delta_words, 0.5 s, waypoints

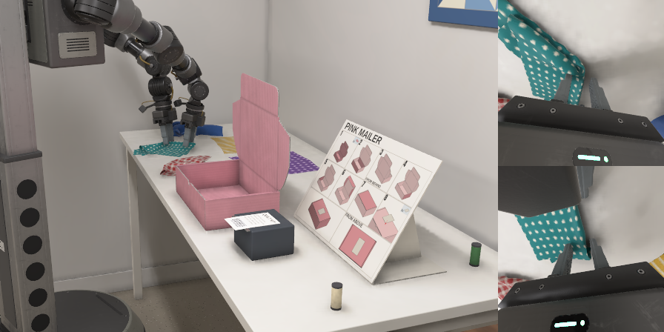R -227 606 2307, -19 98 -1, 36 8 93, 33. L -307 607 2339, 13 98 -14, 36 8 93, 33. Base. Camera 1412, 0 29 96, 100 -1 0

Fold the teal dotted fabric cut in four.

R right 2 up 45 near 10 tipaway 4 cw 4 tipright 3 L right 1 up 34 near 1 tipaway 5 cw 5 B500500500
